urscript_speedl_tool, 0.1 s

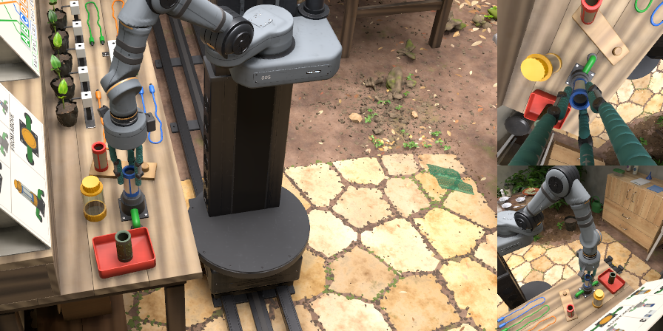R -237 1370 1313, 0 100 0, 7 0 100, 35. Base. Camera 1494, 3 71 71, 100 -5 0

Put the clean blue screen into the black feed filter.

speedl(in_tool([-0.003, 0.001, -0.003, 0.00, 0.00, 0.00]), a=5)
rq_move(255)
set_base([0.000, 0.000, 0.00])
